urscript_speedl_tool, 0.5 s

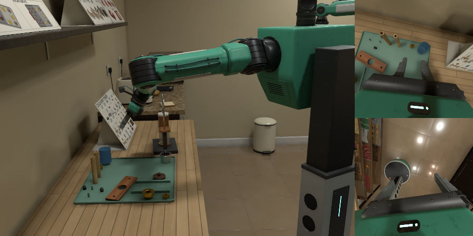R 754 206 1879, 0 100 0, 90 0 44, 110. L -267 478 1531, -57 82 -1, -2 0 100, 38. Camera 1555, -1 29 96, 100 3 0

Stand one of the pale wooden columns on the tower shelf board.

speedl(in_tool([-0.001, -0.001, 0.000, 0.00, 0.00, 0.00]), a=5) # right
rq_move(0) # right
speedl(in_tool([0.030, -0.157, 0.176, -0.02, 0.30, 0.03]), a=5) # left
rq_move(167) # left
